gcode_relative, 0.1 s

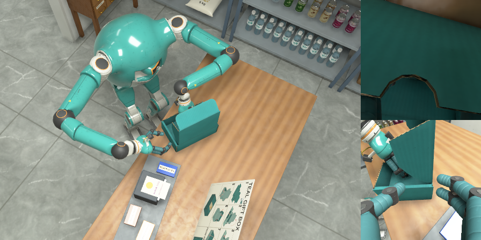R 559 -170 154, 9 87 -48, 99 -10 0, 47, tips 0 -33 146, 12 32 146, -12 31 147. L 519 16 23, 48 -4 -88, -8 99 -9, 42, tips 0 30 145, 12 -30 147, -12 -29 147. Base. Camera 1065 -498 1572, -35 28 -89, 57 82 4

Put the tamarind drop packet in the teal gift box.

T1 G91 G1 X-0.2 Y-0.6 Z0.5 A0.0 B0.0 C0.0 S47.8
T1 M100 (thumb) 0.0 -1.1 0.0
T1 M100 (index) 0.0 1.2 -0.2
T1 M100 (middle) 0.0 1.0 -0.3
T2 G91 G1 X0.0 Y0.0 Z0.0 A0.0 B0.0 C0.0 S45.0
